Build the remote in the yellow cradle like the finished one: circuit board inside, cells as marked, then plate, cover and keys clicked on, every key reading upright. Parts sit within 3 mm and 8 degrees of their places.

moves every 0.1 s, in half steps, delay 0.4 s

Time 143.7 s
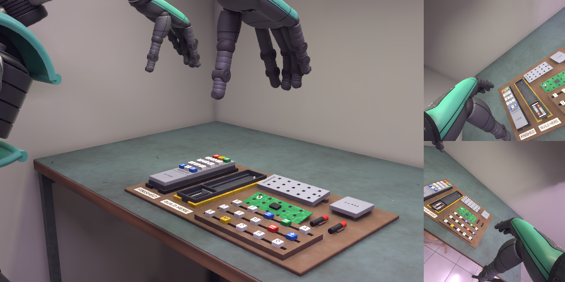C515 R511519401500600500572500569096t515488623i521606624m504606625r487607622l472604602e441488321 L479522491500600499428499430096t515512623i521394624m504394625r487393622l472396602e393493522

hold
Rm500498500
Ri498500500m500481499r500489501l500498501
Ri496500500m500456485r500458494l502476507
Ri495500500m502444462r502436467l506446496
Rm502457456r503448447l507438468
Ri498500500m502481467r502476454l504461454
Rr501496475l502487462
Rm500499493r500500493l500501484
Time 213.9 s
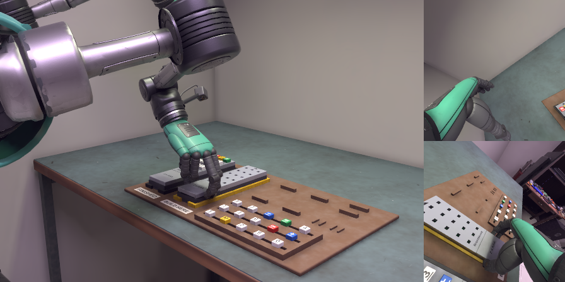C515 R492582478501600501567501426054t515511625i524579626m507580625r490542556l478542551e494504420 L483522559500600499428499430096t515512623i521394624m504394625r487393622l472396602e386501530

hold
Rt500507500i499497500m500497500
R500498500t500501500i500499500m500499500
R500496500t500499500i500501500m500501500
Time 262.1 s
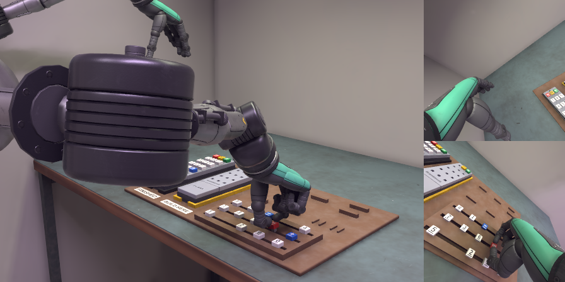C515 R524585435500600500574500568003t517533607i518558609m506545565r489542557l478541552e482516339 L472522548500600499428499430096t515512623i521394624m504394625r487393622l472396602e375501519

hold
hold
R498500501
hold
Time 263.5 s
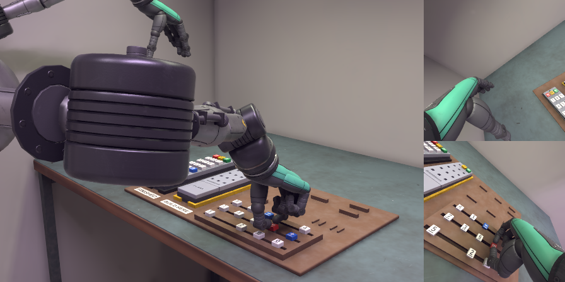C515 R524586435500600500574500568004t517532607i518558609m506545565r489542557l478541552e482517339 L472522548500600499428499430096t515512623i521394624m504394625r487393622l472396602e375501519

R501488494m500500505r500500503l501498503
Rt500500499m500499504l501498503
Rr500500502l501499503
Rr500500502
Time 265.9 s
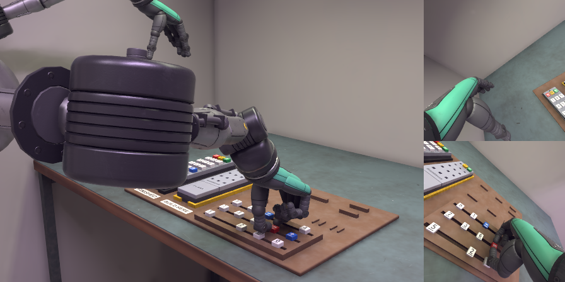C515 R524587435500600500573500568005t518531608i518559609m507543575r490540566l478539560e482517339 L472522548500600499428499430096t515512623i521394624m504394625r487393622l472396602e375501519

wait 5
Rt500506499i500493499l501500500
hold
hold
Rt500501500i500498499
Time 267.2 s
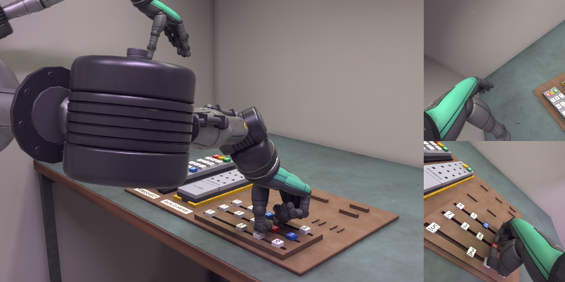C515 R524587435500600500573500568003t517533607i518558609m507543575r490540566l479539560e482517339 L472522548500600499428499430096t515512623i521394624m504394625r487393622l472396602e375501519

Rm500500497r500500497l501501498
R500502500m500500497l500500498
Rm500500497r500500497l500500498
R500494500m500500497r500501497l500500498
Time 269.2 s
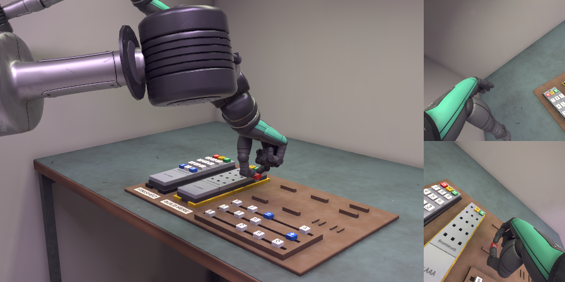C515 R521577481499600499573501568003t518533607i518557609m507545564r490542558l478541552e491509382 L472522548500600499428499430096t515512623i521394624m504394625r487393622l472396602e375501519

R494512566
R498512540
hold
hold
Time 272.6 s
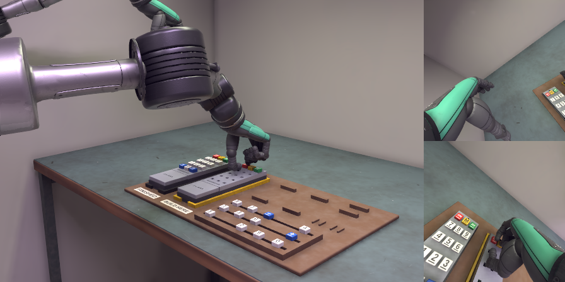C515 R517583505501600503574497567007t518530607i519561604m506543574r490541565l478540558e486515406 L472522548500600499428499430096t515512623i521394624m504394625r487393622l472396602e375501519

R498542494i498508510
Ri497509510
hold
R498540494t500498500i497513509
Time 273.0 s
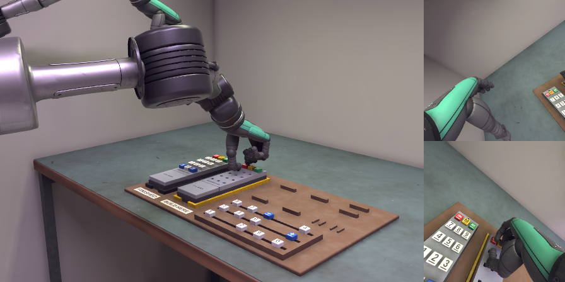C515 R517583505502600503574496567007t518530607i518561605m506543574r490541565l479539559e486514406 L471522547500600499428500430096t515512623i521394624m504394625r487393622l472396602e375501519

R498516494t499496499i496517508
R498492491t499496500i496518508r500500501
R501486476i497518507
R505488455t500499500i497514504
R503494426i499503499
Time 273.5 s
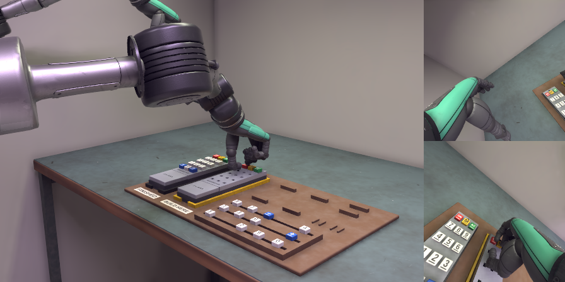C515 R517583505502600503574497567008t518529607i518561606m506543574r490541565l479539559e486514406 L471522547500600499428500430096t515512623i521394624m504394625r487393622l472396602e375501519

R503496403i501492496e523482413
R502500394i502489495e519482401
R503500391i502491496
R503500391
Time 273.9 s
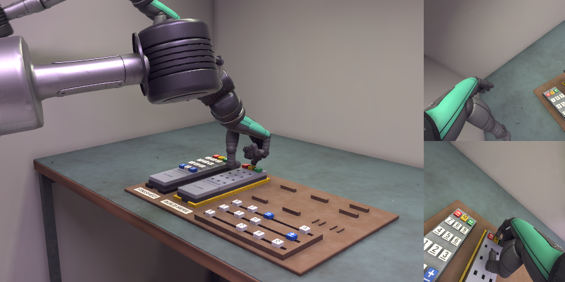C515 R517580499500600501574499567021t517526606i515581614m506543574r490540566l479539559e489511397 L472522548500600499428499430096t515512623i521394624m504394625r487393622l472396602e375501519

R503500391
R503500391
R504498392
R504500392498498501500
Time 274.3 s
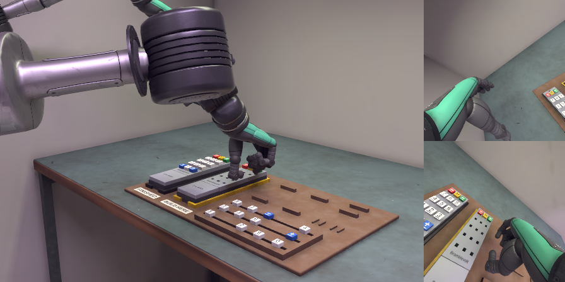C515 R517580477500600501574499567016t517526606i517570608m506543574r490540566l479539559e492509375 L472522548500600499428499430096t515512623i521394624m504394625r487393622l472396602e375501519

R504500392
R504500392
R502502396
R501510418
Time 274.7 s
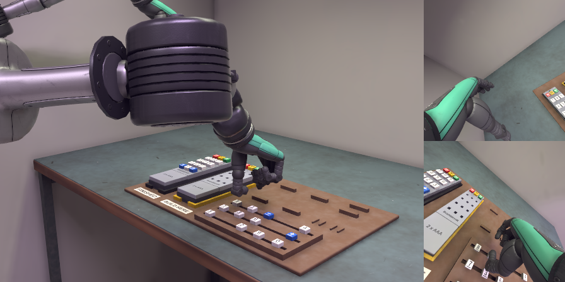C515 R518580455500600501574499567015t517526606i517569608m506543574r490540566l479539559e488512352 L472522548500600499428499430096t515512623i521394624m504394625r487393622l472396602e375501519

R501516446
R500514474
R501506492499500498500
hold
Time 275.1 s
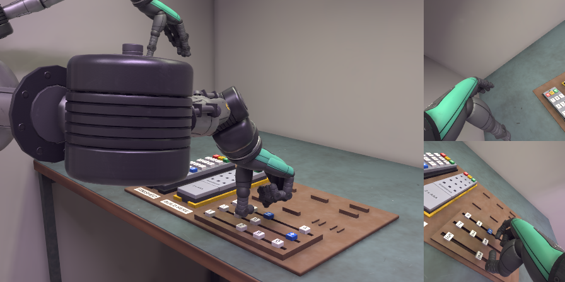C515 R518580433500600501574500568015t517526606i517569608m506543574r490540566l479539559e478518333 L472522548500600499428499430096t515512623i521394624m504394625r487393622l472396602e375501519

hold
R498510504500502500500i500497499
R495522507t500502500i500495500
R495524507500502500500t500503500i500495500
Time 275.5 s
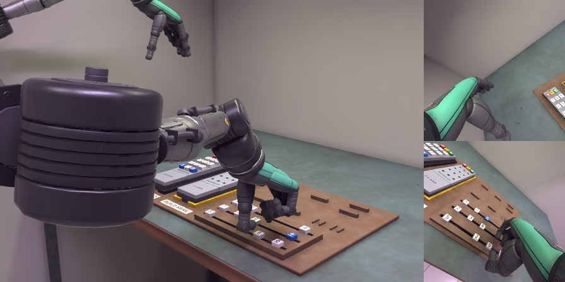C515 R518582428500600500573500568015t517526606i517569608m506543574r490540566l479539559e476519330 L472522548500600499428499430096t515512623i521394624m504394625r487393622l472396602e375501519

R500516503t501504500i501495500
R500508500i501495500
Ri501495500m500500501
Rt500502500i500495500
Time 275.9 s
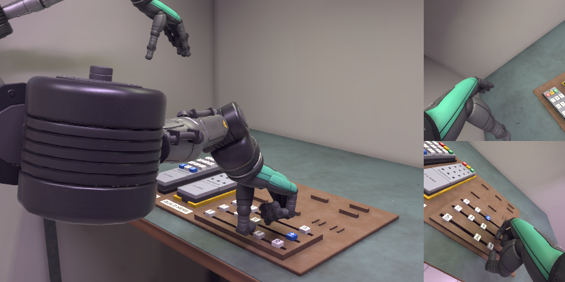C515 R518585429500600500574500567013t517527606i517566608m506543574r490540566l479539559e477519332 L472522548500600499428499430096t515512623i521394624m504394625r487393622l472396602e375501519

Rt499503500i500495500
Rt499504500i500495500
Rt500504500i500500499
Rt500499500i500498499
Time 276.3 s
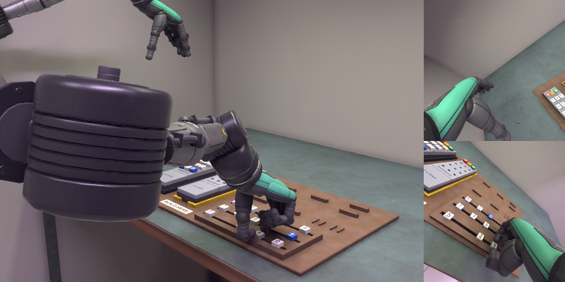C515 R518587429500600500574500567006t518531606i518560608m506543574r490540566l479539559e478519332 L472522548500600499428499430096t515512623i521394624m504394625r487393622l472396602e375501519

Rt501502498i501496497m500500498r500500499l500500499
R500500500t501502498i501494498m500500497r500500497l500500497
Ri501495498m500500497
Rm500500497r500500497
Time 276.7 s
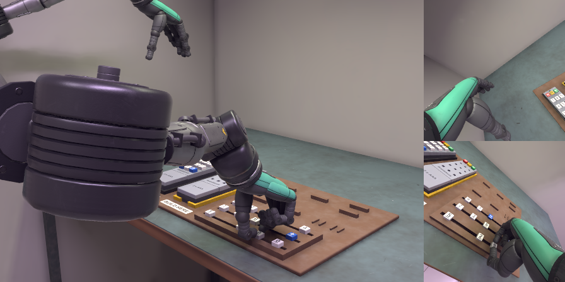C515 R518587429500600500574500567002t517533607i518558608m506543574r490540566l479539559e478519332 L472522548500600499428499430096t515512623i521394624m504394625r487393622l472396602e375501519

Rt500503498m500500497r500500497l501501498
Rm500500497l501501498
R500498500m500500497r500500497l501501498
R500488500m500500497r500500497l500500498
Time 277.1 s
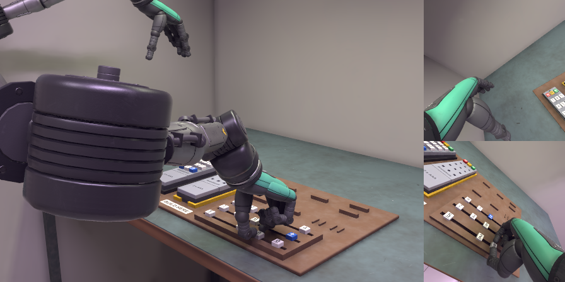C515 R518587429500600500574500567003t518533607i518558608m506543572r490540564l479539557e478519332 L472522548500600499428499430096t515512623i521394624m504394625r487393622l472396602e375501519

R498474501
R499460511m500501498r500501498l500501498
R500454526
R503466562e537468553
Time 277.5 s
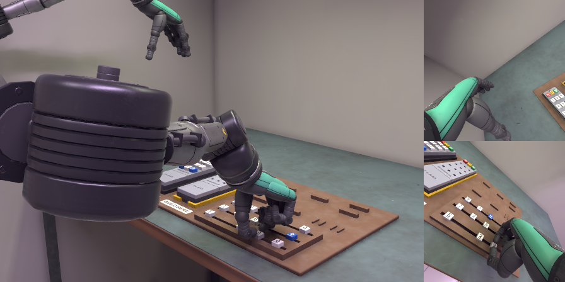C515 R518587429500600500574500567002t518533607i519558608m506543568r490540560l479540554e478519332 L472522548500600499428499430096t515512623i521394624m504394625r487393622l472396602e375501519

R503482594m500500499r499501499e549458588
R504492614
R501500617
R501500617501500502500
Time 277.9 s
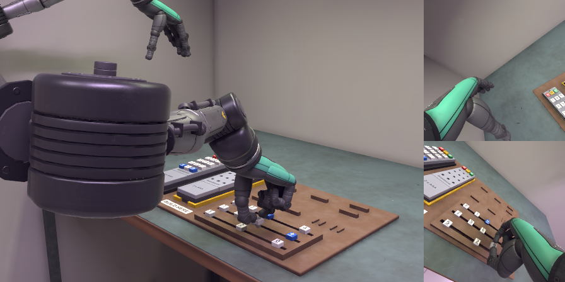C515 R518579433500600500574499567003t518533607i519558608m506544565r491541558l479541552e481517336 L472522548500600499428499430096t515512623i521394624m504394625r487393622l472396602e375501519

R501498614
R502498616e512486618
R501500617
R501500617
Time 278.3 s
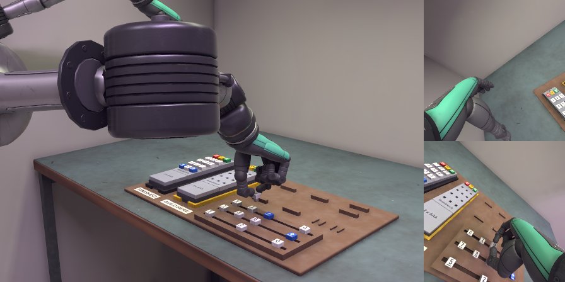C515 R519577456500600500574500567003t518533607i519558608m506544565r490542558l479541552e490510360 L472522548500600499428499430096t515512623i521394624m504394625r487393622l472396602e375501519

R501504611
R502510590
R503516562
R502510529
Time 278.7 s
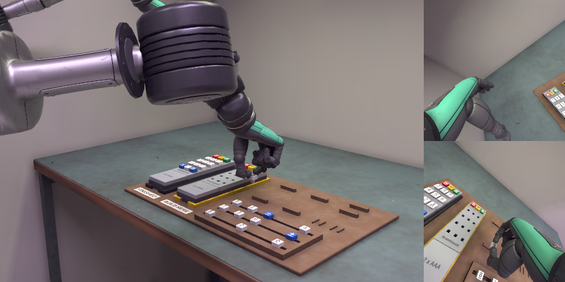C515 R519577480500600500574501567003t518533607i519558608m506544565r490542558l479541552e491508384 L472522548500600499428499430096t515512623i521394624m504394625r487393622l472396602e374500519

R502504509
hold
hold
R499502498
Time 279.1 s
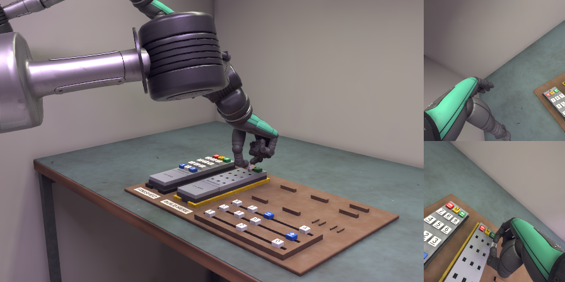C515 R520579497500600500574501567003t518533607i519558608m506544565r490542558l479541552e489511398 L472522548500600499428499430096t515512623i521394624m504394625r487393622l472396602e374501519

R498504497
R498508497
R499508498e499496506
hold
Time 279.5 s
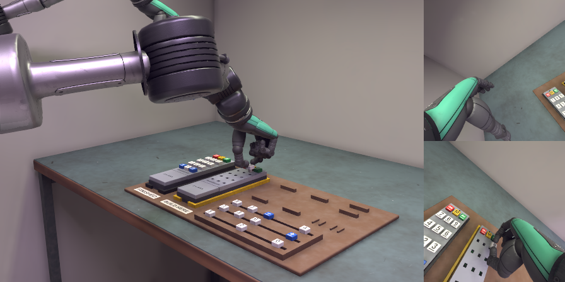C515 R520579497500600500574500567003t518533607i519558608m506544565r490542558l479541552e489511398 L472522548500600499428499430096t515512623i521394624m504394625r487393622l472396602e374500519

hold
hold
hold
R500502500t500502499i501496498
